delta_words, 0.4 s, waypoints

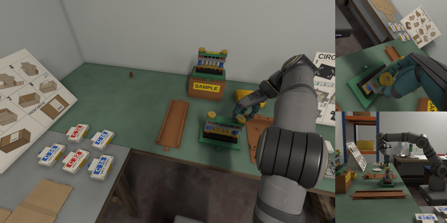R 265 412 398, 0 100 0, -100 0 0, 21, tips 13 16 105, 12 62 106, 6 37 62. Base. Camera 1345, 0 69 73, 100 0 0

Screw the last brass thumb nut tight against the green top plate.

R left 1 near 1 ccw 1 close 5t500504500i500495500m500500500 B500500500
